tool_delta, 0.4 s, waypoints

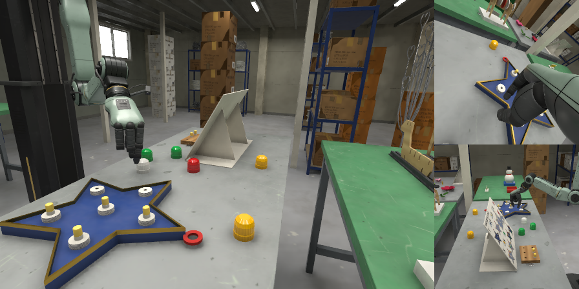R -229 225 638, 0 100 -1, 51 -1 -86, 13, tips 19 33 149, 20 79 151, 8 52 89, -13 48 80. Base. Camera 330, 1 28 96, 100 -3 0

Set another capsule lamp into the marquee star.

R602388499501501496501t500500500i500500500m500500500r500500500
